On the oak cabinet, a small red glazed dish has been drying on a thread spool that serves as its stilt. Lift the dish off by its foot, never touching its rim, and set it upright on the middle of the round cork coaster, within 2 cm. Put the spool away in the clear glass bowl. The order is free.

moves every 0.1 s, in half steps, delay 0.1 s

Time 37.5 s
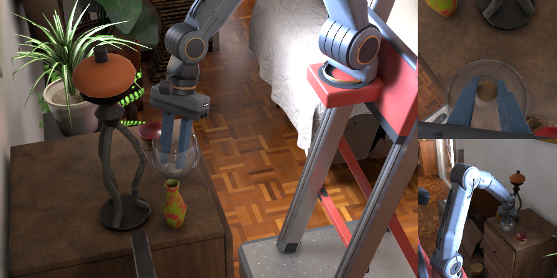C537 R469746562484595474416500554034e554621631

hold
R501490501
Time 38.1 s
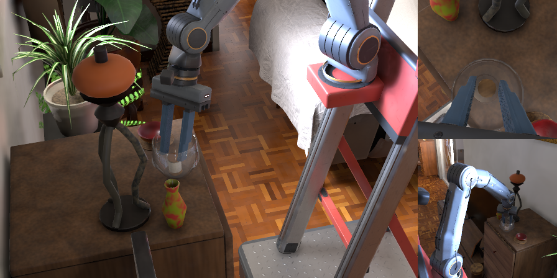C537 R470737563483595474416500554037e559619635

R511418520497500500500
R514418523494500503500
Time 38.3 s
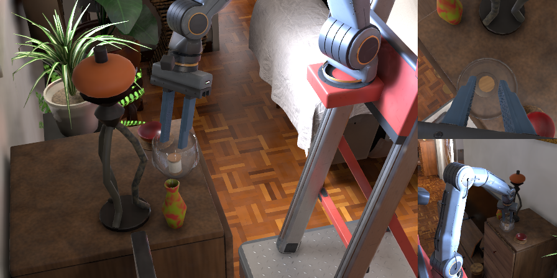C537 R471728565483595473416500554037e564617638

R516426524492500506500
R516440524492500506533
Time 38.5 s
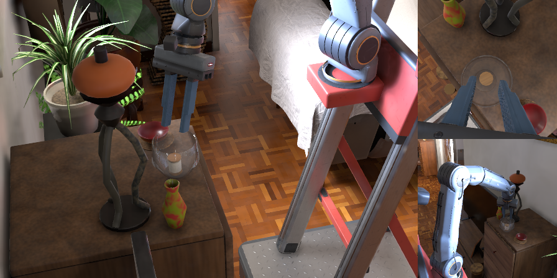C537 R473720568480593470416500554037e570615643

R513454521492500506500
R509472514
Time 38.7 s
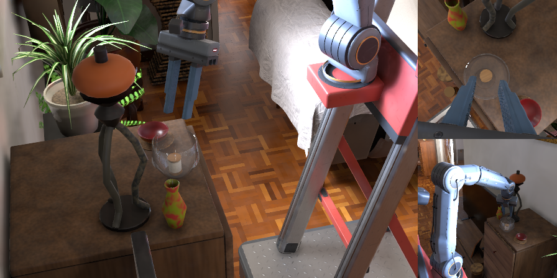C537 R475715570478592467416500554037e575615646

R503486506
R500498500
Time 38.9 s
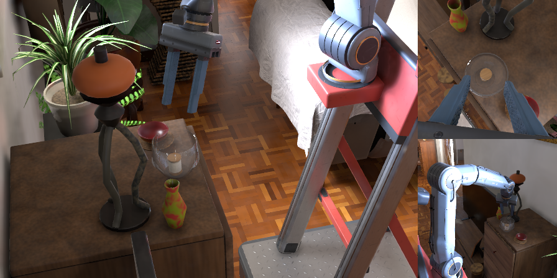C537 R475713571478591466416500554071e576615647

hold
hold
hold
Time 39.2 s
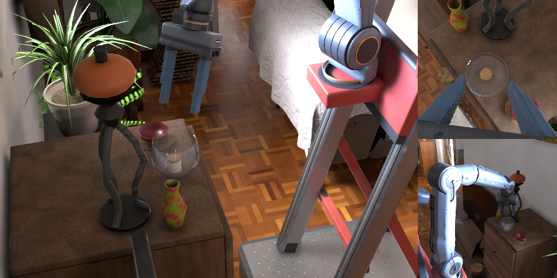C537 R475713571478592466416500554070e576615647

R500500500499500501500
hold
R500500500
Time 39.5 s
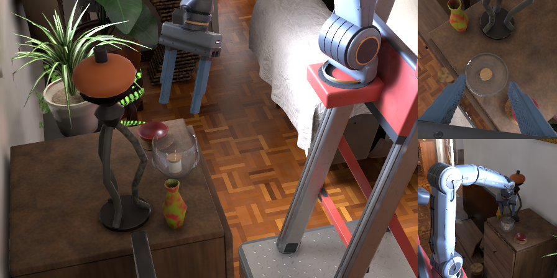C537 R475713571477591466416500554070e577615647

hold
hold
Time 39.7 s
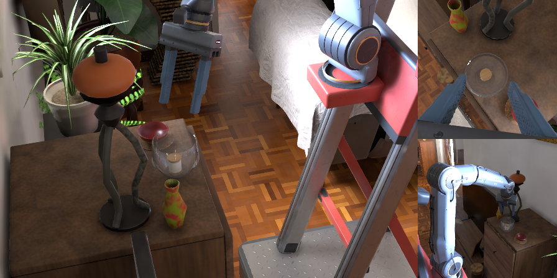C537 R475713571477591466416500554070e577615647

hold
hold
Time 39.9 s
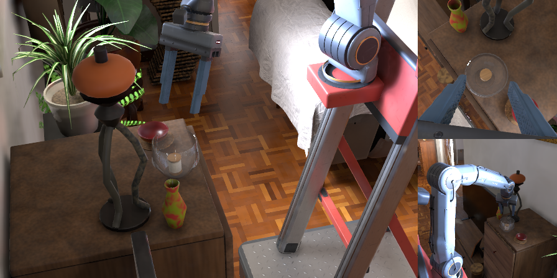C537 R475713571477591466416500554070e577615647

hold
hold
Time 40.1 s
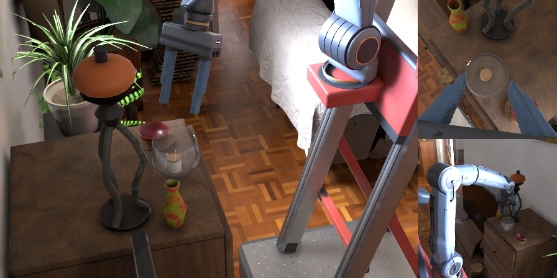C537 R475713571477591466416500554070e577615647

hold
hold
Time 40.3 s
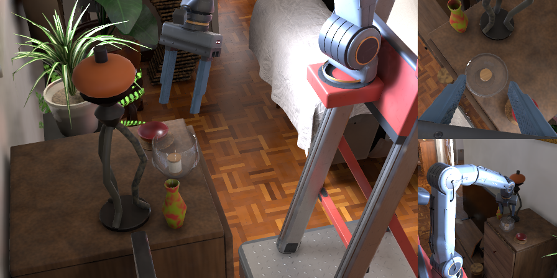C537 R475713571477591466416500554070e577615647

done
